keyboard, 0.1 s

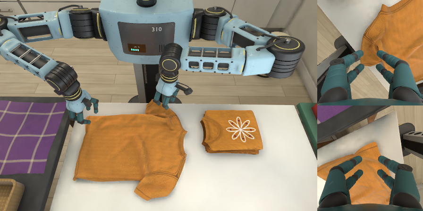R -281 665 387, 5 100 0, 40 -2 92, 34, tips 18 -25 131, 19 25 131, -19 25 131, -19 -25 131. L 24 649 440, -6 100 -4, -53 -7 -84, 29, tips 18 22 132, 19 -22 131, -19 -22 131, -19 22 131. Base. Camera 749, -1 84 54, 100 1 0

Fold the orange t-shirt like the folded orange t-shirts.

R> d1 f2 w4 q4 L> a3 f5 w6 e1
